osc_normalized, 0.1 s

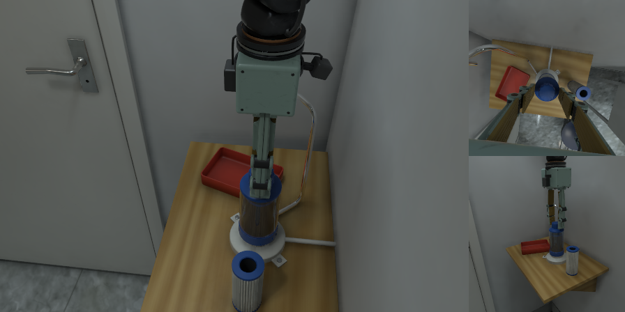R 798 574 210, 0 0 -100, 1 -100 0, 68. Camera 812 83 711, -9 72 -69, 99 12 0

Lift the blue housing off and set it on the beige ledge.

[-0.001, 0.000, 0.000, 0.000, 0.000, 0.000, 0.23]
